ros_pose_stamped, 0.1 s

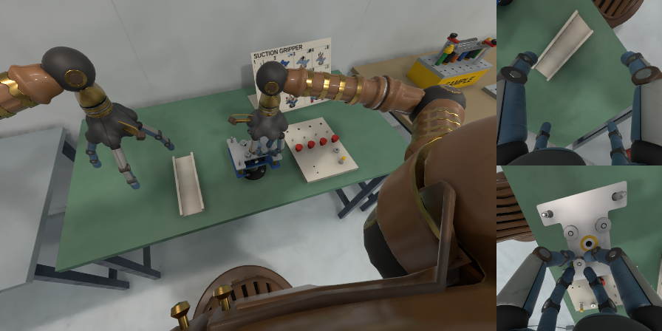R 530 -252 165, 0 0 -100, 48 -88 0, 32, tips 0 -26 179, 26 0 179, 0 26 179, -26 0 179. L 593 167 245, 0 0 -100, -100 6 0, 195, tips 0 110 179, 110 0 179, 0 -110 179, -109 0 179. Camera 103 -26 770, 52 -20 -83, -35 -94 0
right_pose: {position: {x: 0.5303, y: -0.2516, z: 0.1655}, orientation: {x: -0.969, y: -0.246, z: 0.000, w: 0.000}}
right_gripper: {position: 0.0320}
right_thumb: {thumb_x: 0.0000, thumb_y: -0.0258, thumb_z: 0.1791}
right_index: {index_x: 0.0257, index_y: 0.0003, index_z: 0.1788}
right_middle: {middle_x: 0.0001, middle_y: 0.0258, middle_z: 0.1791}
right_ring: {ring_x: -0.0260, ring_y: 0.0002, ring_z: 0.1790}
left_pose: {position: {x: 0.5931, y: 0.1674, z: 0.2450}, orientation: {x: 0.687, y: -0.727, z: 0.000, w: 0.000}}
left_gripper: {position: 0.1954}
left_thumb: {thumb_x: 0.0000, thumb_y: 0.1098, thumb_z: 0.1785}
left_index: {index_x: 0.1100, index_y: -0.0001, index_z: 0.1788}
left_middle: {middle_x: 0.0000, middle_y: -0.1102, middle_z: 0.1786}
left_ring: {ring_x: -0.1094, ring_y: -0.0001, ring_z: 0.1794}

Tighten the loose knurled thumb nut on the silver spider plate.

right_pose: {position: {x: 0.5305, y: -0.2516, z: 0.1606}, orientation: {x: -0.969, y: -0.246, z: 0.000, w: 0.000}}
right_gripper: {position: 0.0312}
right_thumb: {thumb_x: 0.0000, thumb_y: -0.0252, thumb_z: 0.1791}
right_index: {index_x: 0.0256, index_y: 0.0005, index_z: 0.1787}
right_middle: {middle_x: 0.0003, middle_y: 0.0257, middle_z: 0.1792}
right_ring: {ring_x: -0.0259, ring_y: 0.0003, ring_z: 0.1789}
left_pose: {position: {x: 0.5932, y: 0.1675, z: 0.2448}, orientation: {x: 0.687, y: -0.727, z: 0.000, w: 0.000}}
left_thumb: {thumb_x: 0.0000, thumb_y: 0.1091, thumb_z: 0.1787}
left_index: {index_x: 0.1090, index_y: -0.0003, index_z: 0.1787}
left_middle: {middle_x: 0.0000, middle_y: -0.1096, middle_z: 0.1787}
left_ring: {ring_x: -0.1092, ring_y: -0.0003, ring_z: 0.1795}
